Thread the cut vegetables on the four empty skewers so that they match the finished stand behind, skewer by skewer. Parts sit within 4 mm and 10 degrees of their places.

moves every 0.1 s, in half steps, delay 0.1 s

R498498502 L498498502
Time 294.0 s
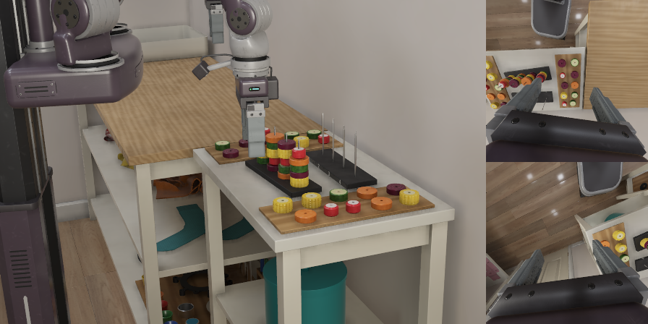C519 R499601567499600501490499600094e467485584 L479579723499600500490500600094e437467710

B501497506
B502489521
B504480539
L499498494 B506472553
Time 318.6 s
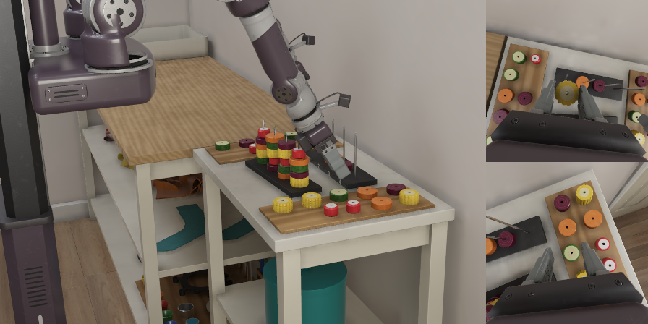C519 R548641636549587509517500401054e487530619 L537621705548586517532500405043e476510694

R497516497
hold
hold
hold
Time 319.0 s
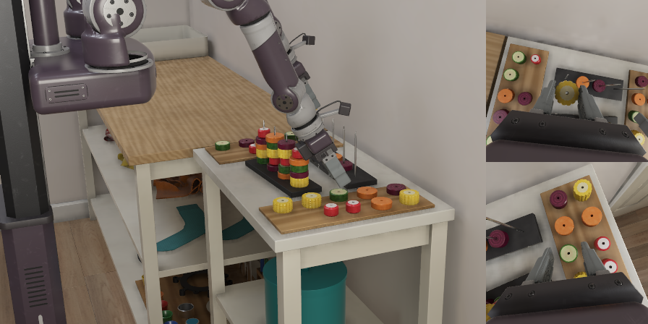C519 R548644635549587508517500401054e486534618 L537621706548586516532500405043e476510694

R498498499
hold
R499498502 L497500501
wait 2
R497498501
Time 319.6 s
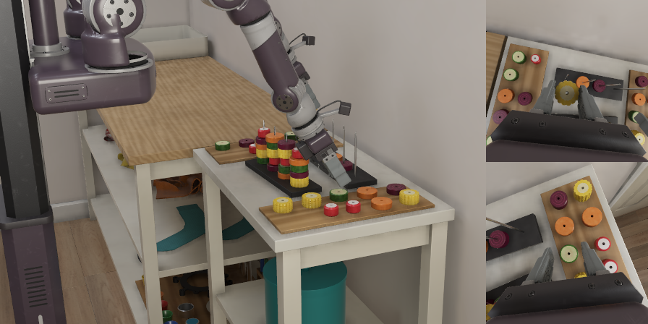C519 R548644636549587508516500401054e487534618 L537621706548586516532500405043e476510694

hold
L497498501
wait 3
L507498503
R498500499 L521498508
R498510499 L532500512
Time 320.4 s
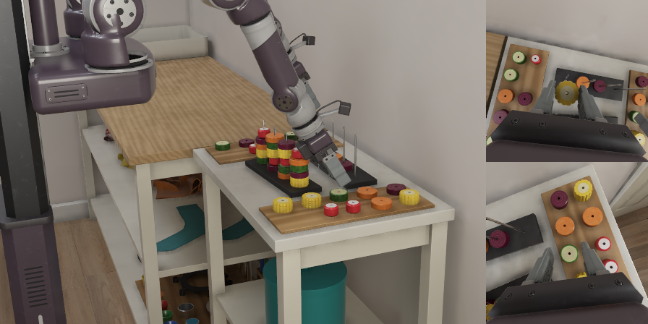C519 R548644636549587508517500401054e487534619 L538621706548586516532500405043e476510694

R499524497 L536502513
R499534497 L530506511
R496536499 L519508507
R496528499 L507510503
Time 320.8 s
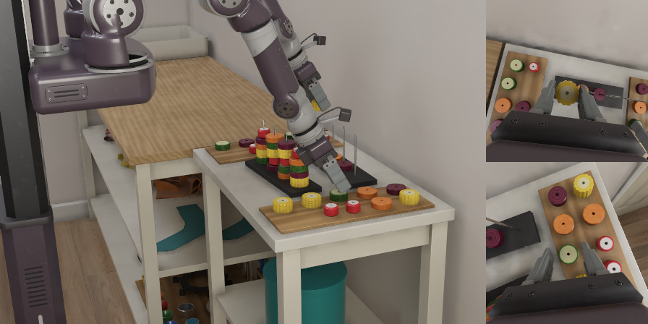C519 R548649635549587508517500401054e487538619 L545622708547587516532500405043e480513696

R496520499 L502510501
R498512499 L497514501
R498506499500500500497 L497518501
L496526500
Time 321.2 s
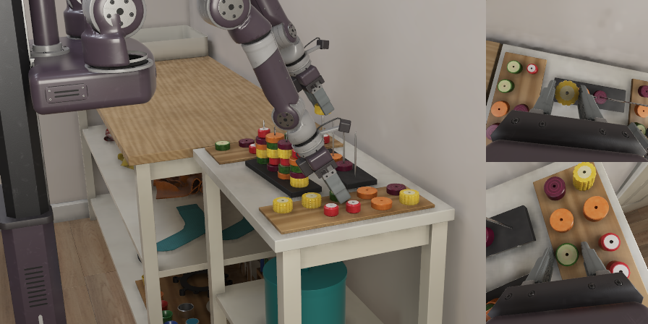C519 R548654635549587508516500401054e487543619 L547625709547586516532500405043e481516696

R498500499500500500497 L498534499
L498548499
R499500502500500500497 L498560499
L498568499
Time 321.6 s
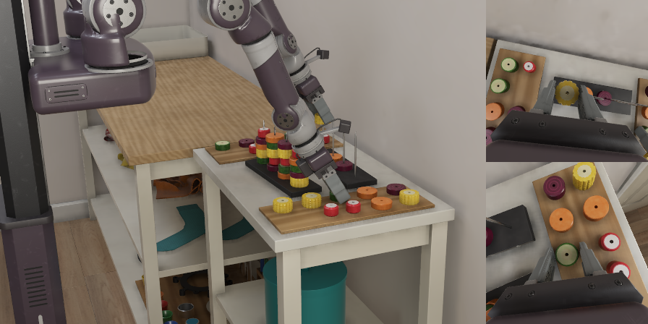C519 R548654635549587508516500401048e487544619 L547632709547587516532500405043e482523696

R498500499500500500497 L498572499
R498500499 L498562499
R498500499501500498497 L498548499
L498530499
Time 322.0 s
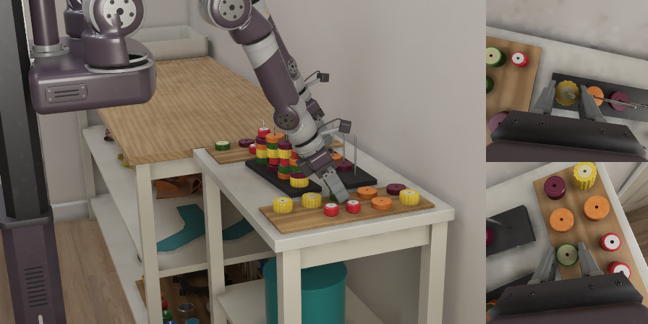C519 R548654635549587508516500401041e487543619 L546647709547587516532500405043e484537696

R498500499500500500497 L496520500
L498508499
L498504499500500500505
hold
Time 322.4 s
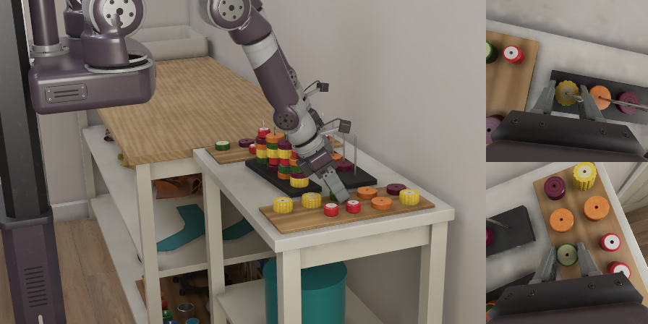C519 R548654635549587508516500401039e487544619 L546652709547586516532500405043e483542696

hold
L497498501
hold
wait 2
R498486499 L498484499
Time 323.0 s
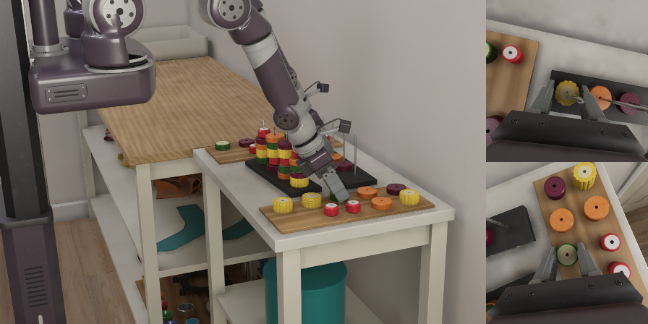C519 R548654635549587508516500401039e487544619 L546652709547587516532500405048e484542696

R497472501 L498468499
R500454511 L498446499
R500442522 L494430500500500500506
R506430541500496500500 L494410504500498500500
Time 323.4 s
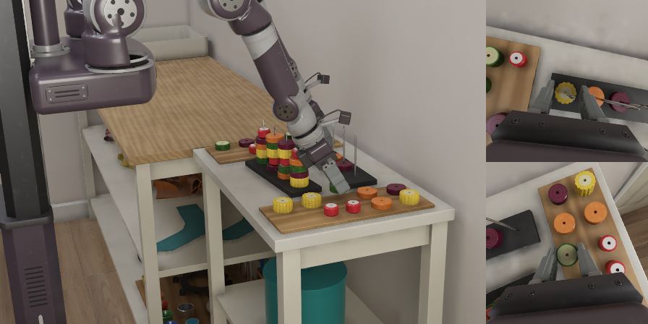C519 R549648637549587508516500401039e487539619 L547645709548586516532500405049e483537696

R506426558500490500500 L494400511500496500500
R509424567500482500500 L495396524500490500500
R511428568500480500500 L493408540499486502500
R510436564502482501500 L491452565499482502500
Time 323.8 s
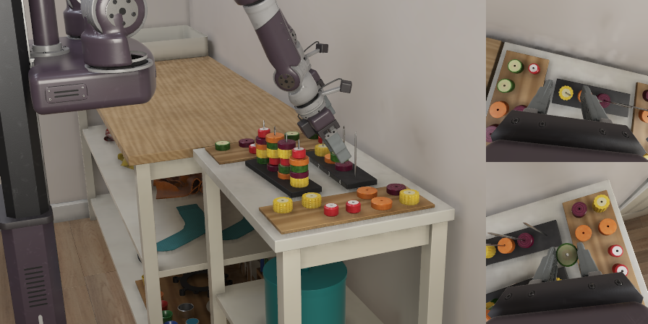C519 R550633648549586512525500403039e489525625 L547624712547586519537500407054e482518697

R507446556502488501500 L491502586499480502500
R505458543500494500500 L491536597500480500500
R503470531 L491550597500482500500
R502480518 L490556595500484500500
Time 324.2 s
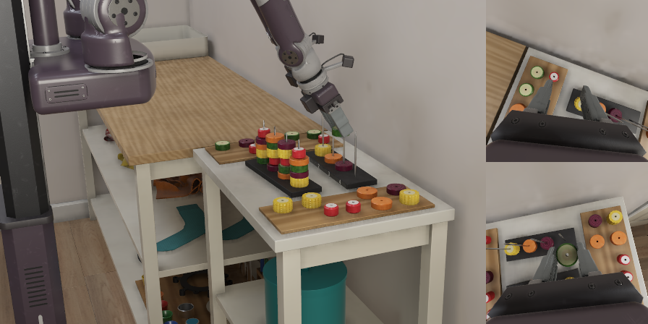C519 R552623659548587516532500405039e491515630 L546626729543587524549500413054e482516705

R500486511 L492556589503488499500
L494552579503492499500
R498496499 L494548566
L495540547
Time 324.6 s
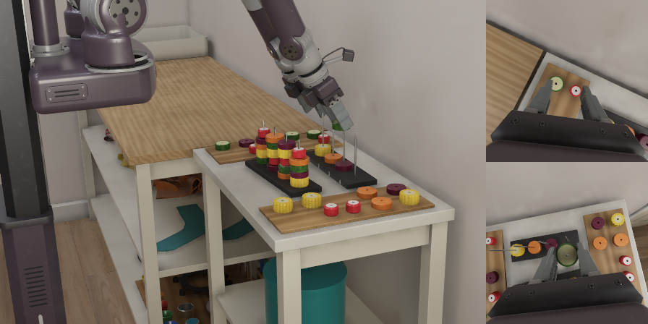C519 R553621661548587516532500405039e492512633 L545637747541587527555500417054e482529716

L498532529
L499522515
L498514506
L498506499
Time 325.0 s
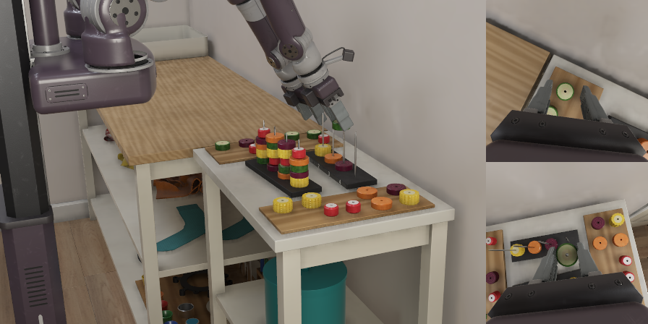C519 R553621661547587516532500405039e492512633 L545644753542587528555500417054e481538720

hold
hold
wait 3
R497498497
hold
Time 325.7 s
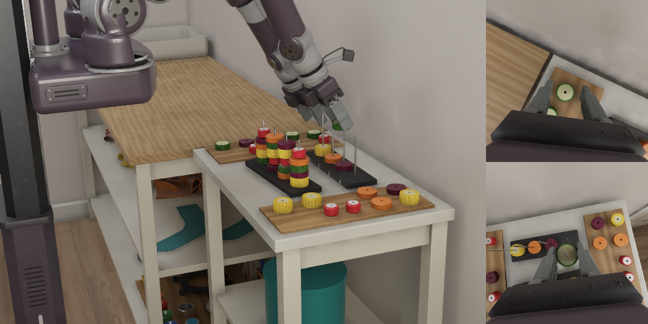C519 R553621661547587516532500405039e492512633 L545644753542587528555500417054e481539720

hold
R499498497
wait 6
R508498501
R521498506 L494500498
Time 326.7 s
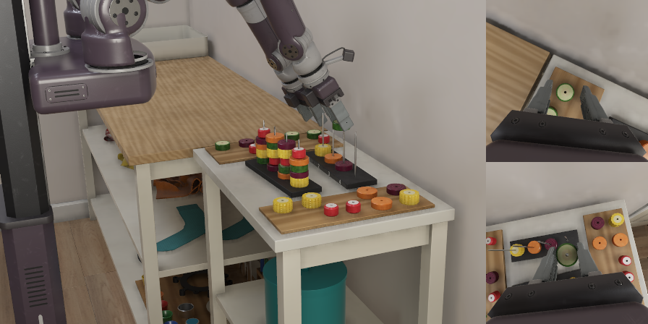C519 R553621661547587516532500405039e492512632 L545644753542587528555500417054e481539720

R531502509 L494510498
R536504513 L497524497
R528508511 L497534497
R517508506 L495536496
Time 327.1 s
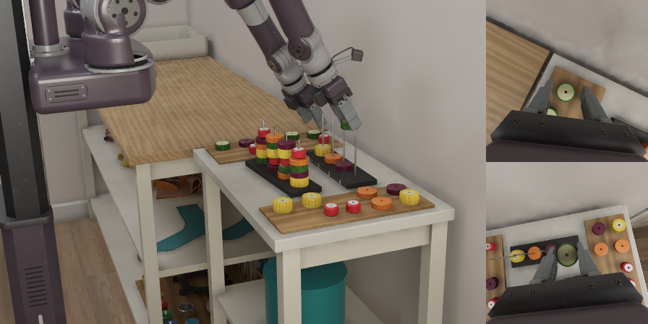C519 R559622663547587516532500405039e497513634 L545647753542587528555500417054e481541720

R506510500 L494528498
R501510498 L494518498
R498514499 L496510499
R498518499 L497506497500500500497
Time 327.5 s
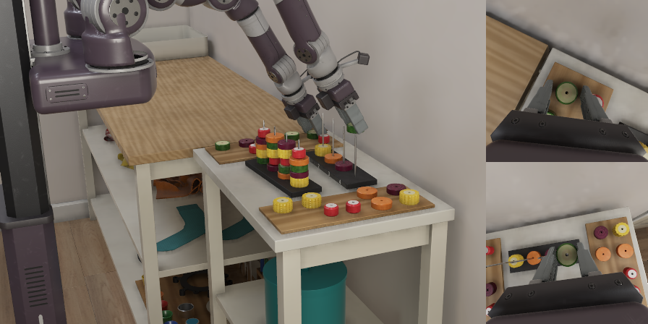C519 R562624664547587516532500405039e499516635 L545653753541587528555500417054e481548720

R497526497
R497534497 L497498497500500500497
R499548497
R498560499 L497498497500500500497
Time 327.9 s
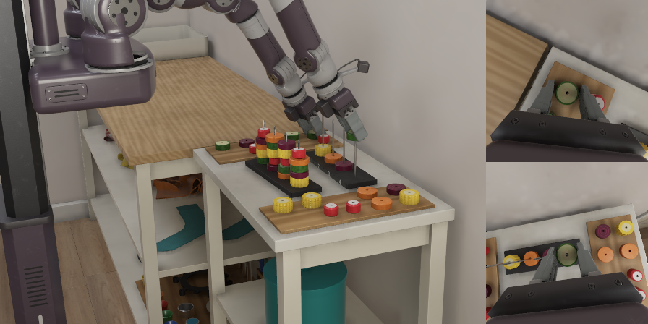C519 R562630664547587516532500405039e500522636 L545654753541587528555500417049e481549720

R498568499
R498572499 L496498499501500498497
R499562497
R497548497 L494498498500500500497
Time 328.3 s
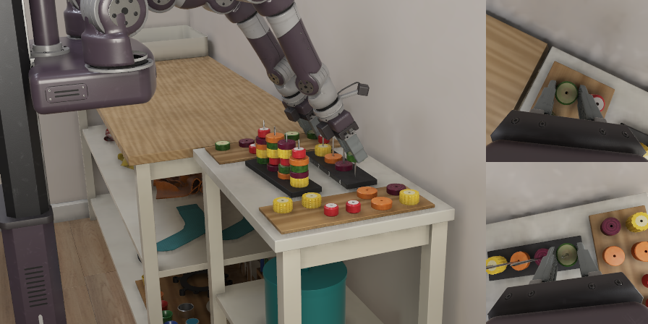C519 R562644664547587516532500405039e500535636 L545654753541587528555500417043e481549720

R498532499
R496520499
R498510499 L496498499500500500497
R499502497500500500508
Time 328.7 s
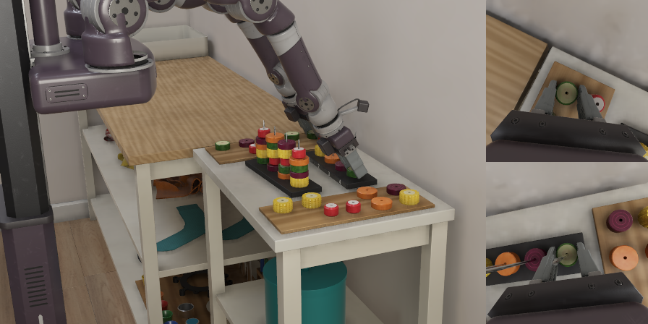C519 R562652664547587516532500405039e500543636 L545654753541587528555500417041e481549720

hold
L495498496
R496500499
hold
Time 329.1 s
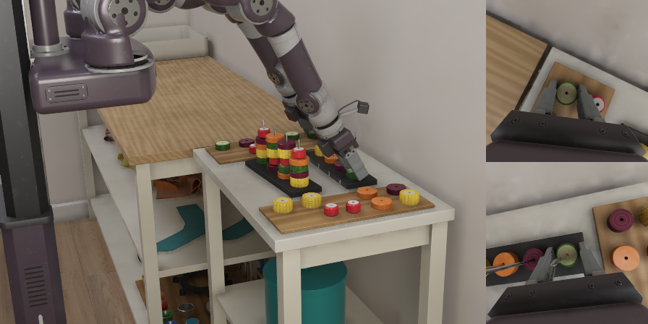C519 R562652664547587516532500405047e500544636 L545654753541587528555500417040e481549720

hold
hold
hold
R497484497 L494486498
R497468497 L495470496
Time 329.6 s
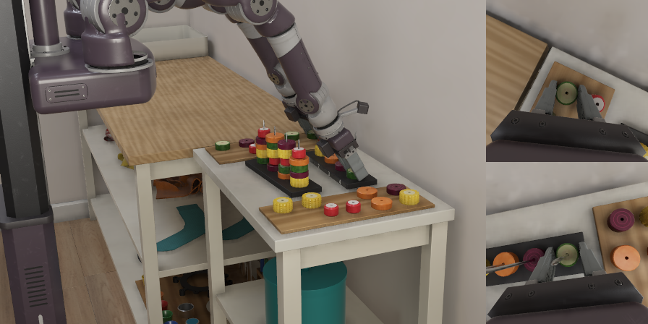C519 R561652664547587516532500405047e500544636 L545654753541587528555500417040e481549720

R499446497 L496444494
R497430497500500500509 L494430487
R497410497500508500500 L492414469501502498500
R498398493500516500500 L491410450500506500500
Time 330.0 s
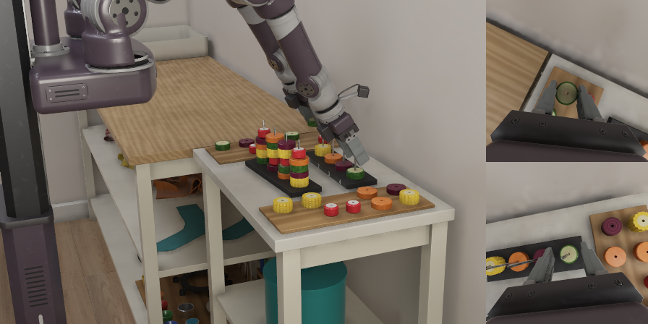C519 R562641664547587515531500405056e500535636 L545643752541587528555500417040e481540720

R507402481500526500500 L491416428500510500500
R515420465500534500500e503450503 L490430413500514500500e498422454
R526454448500538500500e512466490 L490444402500516500500e496436449
R531484439502538501500e526490488 L490456396500518500500
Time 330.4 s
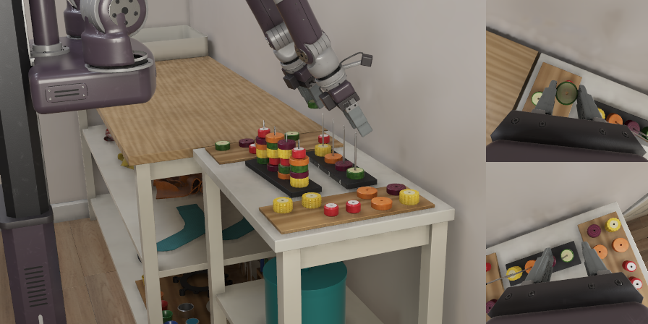C519 R565623660550586506512500401056e500517636 L545627737544586524549500413040e481521713

R535510436500538500500 L489466391500520500500
R535520441500538500500 L492472390500520500500
R535530441500538500500 L492478390497516501500
R535534441498538499500 L492484390497512501500
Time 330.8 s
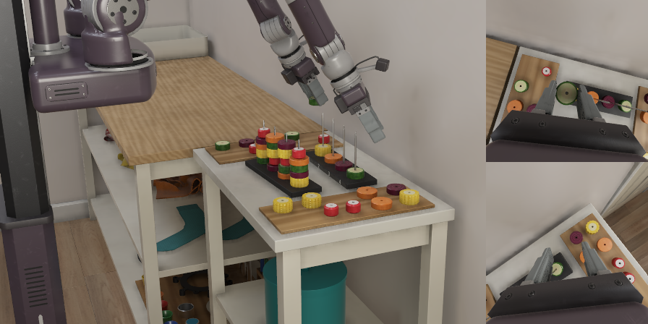C519 R572625648549587493485500401056e505518634 L544620716547586519537501407040e479512701

R539544436498536499500 L492492401500508500500
R543550431501532498500 L494500414500506500500
R540550434501522498500 L495508434
R534546444499512497500 L496508454
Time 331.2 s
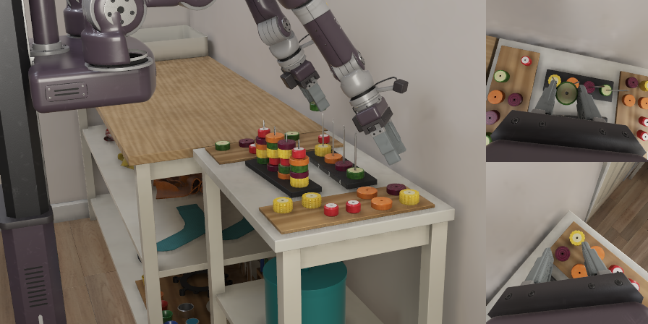C519 R580635634546587481462500408056e510530629 L543619696547586516532500405040e478509689

R525538462e507542486 L495506473e511504483
R515532476 L496504483
R509522488
R502514494
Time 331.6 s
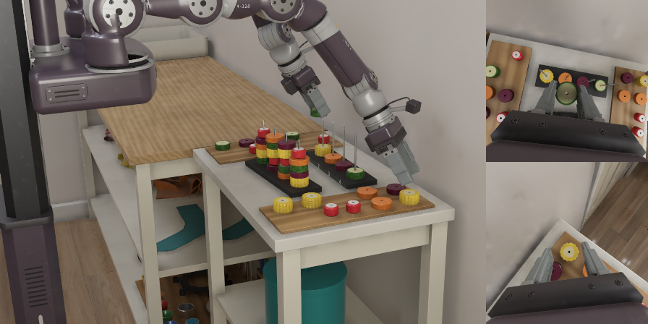C519 R585643627545587479459500409056e513542624 L542621691547587516532500405040e480510684

hold
hold
hold
R497498501
L496500500
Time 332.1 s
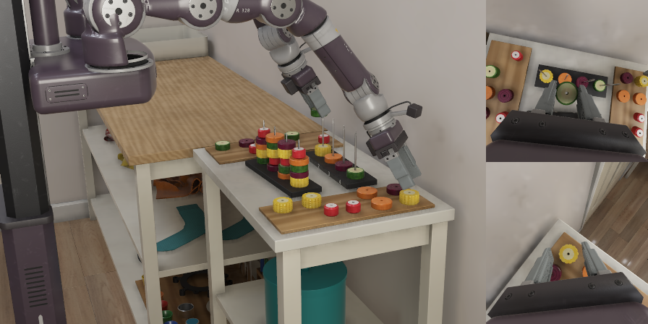C519 R586645626546587479459500409056e513544624 L543621691547587516532500405040e480510684

hold
hold
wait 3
R495496502
hold
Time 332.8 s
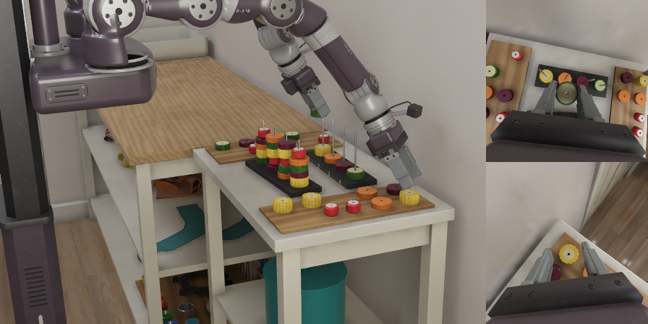C519 R586645626546587479459500409056e513544624 L542621691547587516532500405040e480510684

hold
hold
R496510500 L509498505
R496522500 L520498510
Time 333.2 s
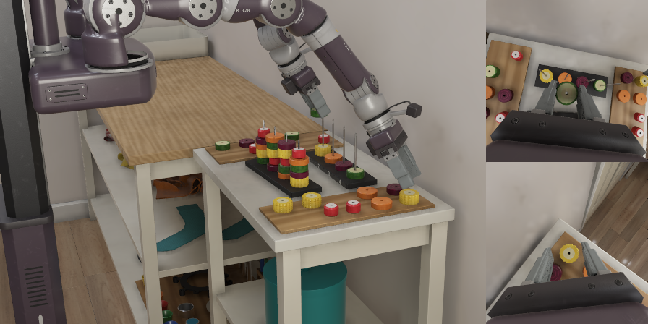C519 R586645627546586479459500409056e513544624 L542621691547587516532500405040e480510684

R496534500 L531500514
R497534501 L536502513
R496530500 L528506511
R496520499 L519508507
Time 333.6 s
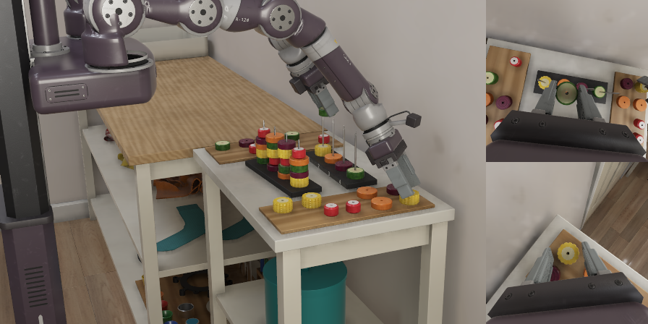C519 R585651627545587479459500409056e512551624 L549621693547587516532500405040e482513686

R496510499 L507510505
R496502500500500500497 L499512502
R496500500 L497514501
R497498501500500500497 L496520500
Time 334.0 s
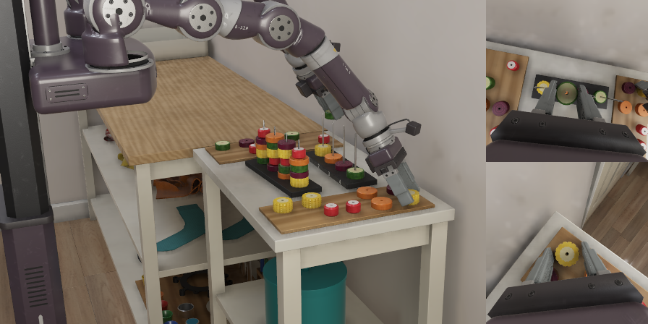C519 R585654627545587479459500409053e511555624 L552624694547587516532500405040e484517686

L496530500
R496496499500500500497 L496542500
L496560500
R496498499500500500497 L496574500
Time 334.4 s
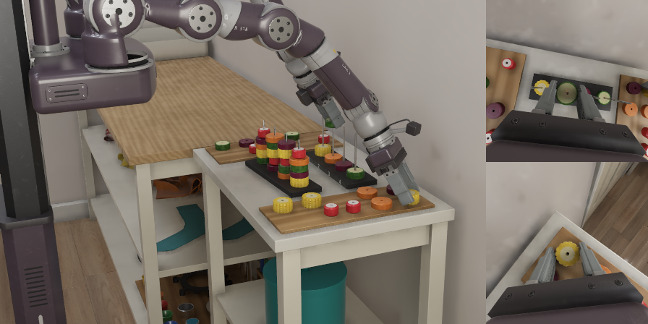C519 R585654627545587479459500409047e511555624 L552630694547587516532500405040e485522686

L497572501
R496496500501500498497 L497560501
R496496500 L497540501
L496524499
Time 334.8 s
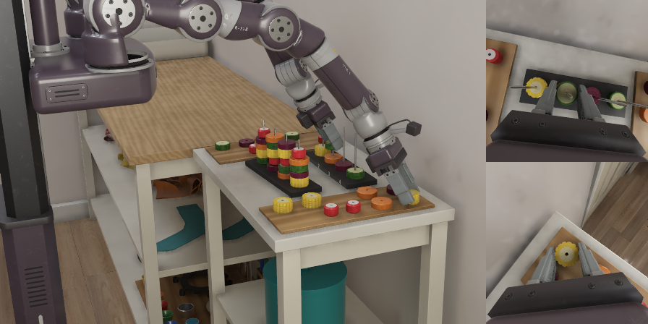C519 R585655627545587479459500409043e511555624 L552645694547587516532500405040e487536686

L498510499
L496506500500500500506
L497500501
hold
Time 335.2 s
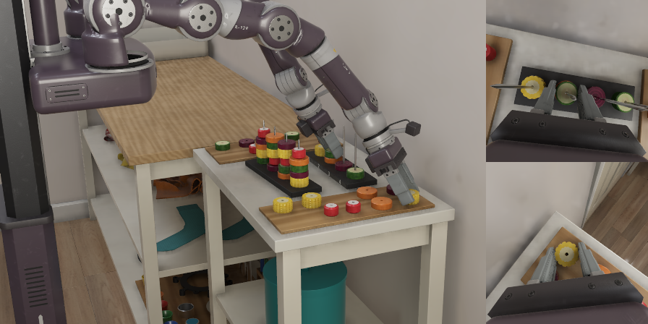C519 R585654627546587480459500409043e511555624 L552649694547587516532500405046e487540686

hold
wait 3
L493498502
hold
hold
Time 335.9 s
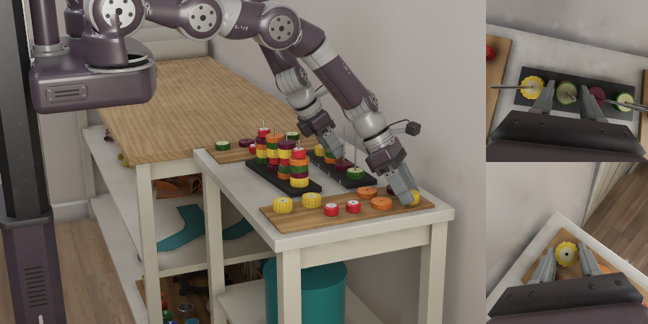C519 R585654627546587480459500409043e511555624 L552649694547587516532500405046e487540686

hold
R496482500 L490484498
R495466502 L482472496
R485448511 L472454496
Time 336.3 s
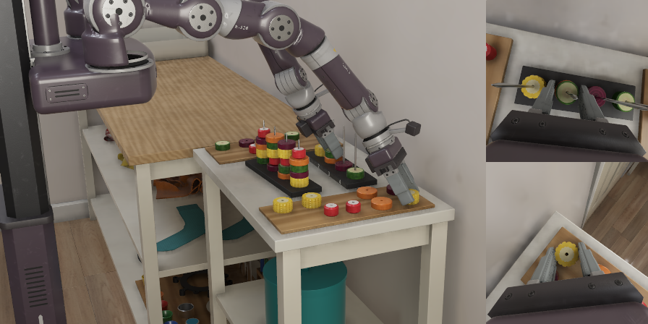C519 R585654627546587480459500409043e512554624 L551648694547587516532500405046e486539686

R471438521499498502500 L459448502500498500510
R459428536499488502500 L445452526500488500500
R449428545500476500500 L435468548500478500500
R450438548500466500500 L440484557500468500500
